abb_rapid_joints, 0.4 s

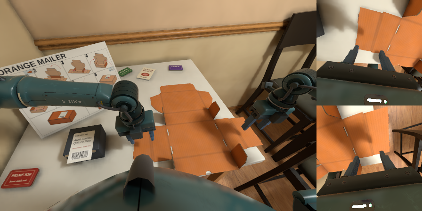R joints 95 85 -109 112 -89 74 24, 366 -397 97, 0 11 -99, 3 -99 -11, 60. L joints 86 25 -99 116 -99 75 -86, 354 25 98, 1 -11 -99, 4 -99 11, 60. Torso joints 400. Base. Head -6 47. Camera 108 -8 528, 68 -7 -73, -10 -100 0
T_ROB_R: MoveAbsJ [94.8,84.7,-108.7,111.6,-89.1,74.4,24.3], vmax, fine, tool0;
T_ROB_R: g_MoveTo 59.5;
T_ROB_L: MoveAbsJ [85.9,25.4,-99.4,115.5,-98.9,75.3,-86.5], vmax, fine, tool0;
T_ROB_L: g_MoveTo 60.1;
Set_torso [400.3];
Set_base [0.0,0.0,0.0];
Set_head [-5.6,47.0];

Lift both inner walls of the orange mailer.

T_ROB_R: MoveAbsJ [95.1,78.8,-115.6,98.8,-87.9,68.2,16.9], vmax, fine, tool0;
T_ROB_L: MoveAbsJ [84.1,30.2,-103.5,111.0,-101.0,72.3,-94.9], vmax, fine, tool0;
Set_base [0.1,-0.1,0.0];
Set_head [-5.5,47.0];
